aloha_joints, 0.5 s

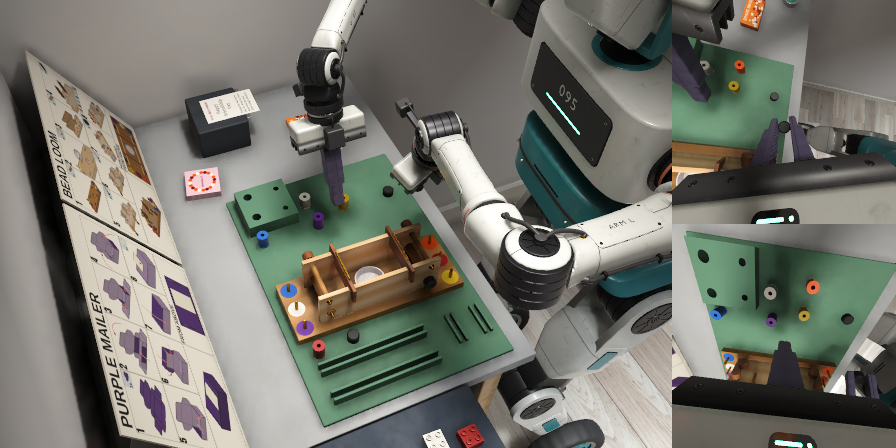R joints 105 47 -115 100 -68 61 -49, 467 -162 96, -2 32 -95, -100 -6 0, 0. L joints 94 9 -99 106 -84 56 -152, 318 -136 113, -11 -42 -90, -91 -33 26, 20. Torso joints 325. Base. Camera 758 681 1114, -20 -60 -78, -95 32 0
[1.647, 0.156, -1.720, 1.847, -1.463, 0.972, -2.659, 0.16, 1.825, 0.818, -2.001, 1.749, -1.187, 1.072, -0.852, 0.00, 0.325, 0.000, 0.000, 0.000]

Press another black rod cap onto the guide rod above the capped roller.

[1.595, 0.330, -1.647, 1.825, -1.198, 1.043, -2.470, 0.07, 1.825, 0.818, -2.002, 1.749, -1.188, 1.073, -0.852, 0.00, 0.325, 0.000, 0.000, 0.000]
